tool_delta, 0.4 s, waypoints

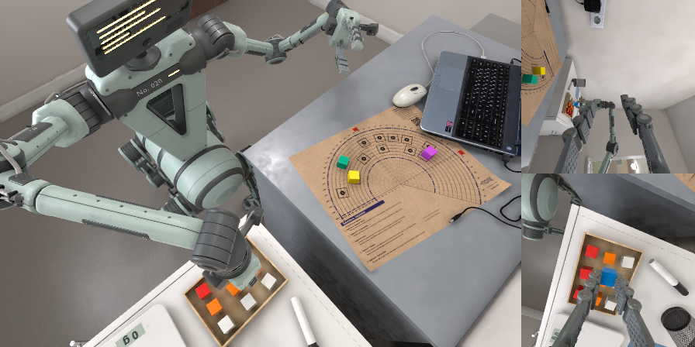R -83 578 106, 0 100 1, 75 1 -66, 24. L 175 443 565, -6 -13 -99, 31 -95 10, 50. Camera 663, -7 86 50, 100 8 0

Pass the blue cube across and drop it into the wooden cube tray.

R497503509500499500476 L500500500500500500500
